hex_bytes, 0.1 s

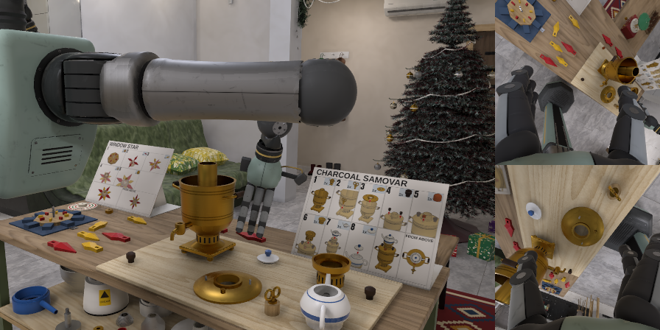R 27 299 987, -14 95 27, -19 24 -95, 126, tips 0 -76 145, 23 103 129, 0 74 147, -23 103 129. L -560 6 1260, 29 90 32, 95 -30 -1, 126, tips 0 76 145, 23 -74 147, 0 -74 147, -23 -74 147. Base. Camera 536, 0 19 98, 100 -1 0

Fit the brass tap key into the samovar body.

8348578D178686991D000800800800800800800800800800800800800800800800800800800000800800800800800800800800800800800800800800800
